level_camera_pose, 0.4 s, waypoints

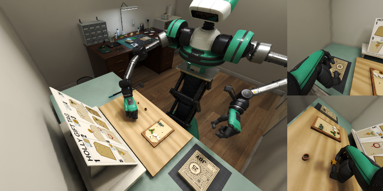R -60 661 533, 0 100 -6, 34 -6 -94, 9, tips 17 29 107, 18 63 108, 7 43 74, -10 40 65, -22 39 60. L 326 523 330, -65 76 -10, 8 20 98, 14, tips 17 -26 106, 17 -68 108, 7 -43 74, -10 -40 66, -21 -39 60. Base. Camera 1543, 0 67 74, 100 0 0
R485665383500600494534494406009t500500500i500500500m500500500r500500500l500500500 L582631332435576490508520598014t500500500i500500500m500500500r500500500l500500500 B500500500

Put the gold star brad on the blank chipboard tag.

R485665383500600494534494406002t500505500i500495500 L582631333435576490508520598014t500501501
